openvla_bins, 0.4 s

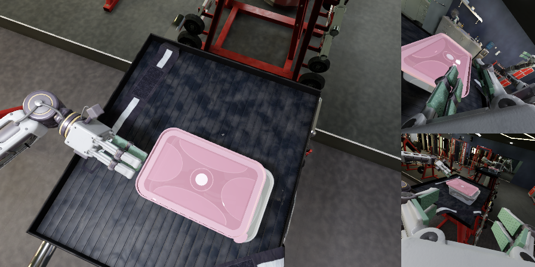R 64 552 232, -3 -78 63, 100 1 6, 112. L -158 68 589, 85 53 5, -8 22 -97, 36. Camera 1956, 2 -38 -93

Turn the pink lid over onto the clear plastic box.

128 128 128 128 128 128 255 111 115 176 47 113 109 102
